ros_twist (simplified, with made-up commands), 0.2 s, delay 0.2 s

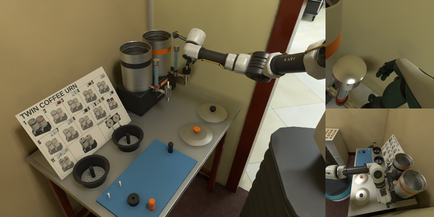R 383 -743 199, 17 -5 -98, -31 -95 0, 43, tips 20 20 124, 24 78 126, 7 79 125, -10 41 66, -22 39 60. Base. Camera 390 397 833, 9 -76 -64, -99 -12 1

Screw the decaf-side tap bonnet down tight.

twist: {linear: {x: 0.009, y: 0.086, z: 0.004}, angular: {x: 0.00, y: 0.00, z: 0.00}}
gripper: {position: 0.047}
thumb: {thumb_x: -0.010, thumb_y: -0.017, thumb_z: -0.001}
index: {index_x: 0.000, index_y: 0.000, index_z: 0.000}
middle: {middle_x: 0.000, middle_y: 0.000, middle_z: 0.000}
ring: {ring_x: 0.000, ring_y: 0.000, ring_z: 0.000}
little: {little_x: 0.000, little_y: 0.000, little_z: 0.000}
cmd_vel: {linear: {x: 0.000, y: 0.000}, angular: {z: 0.00}}
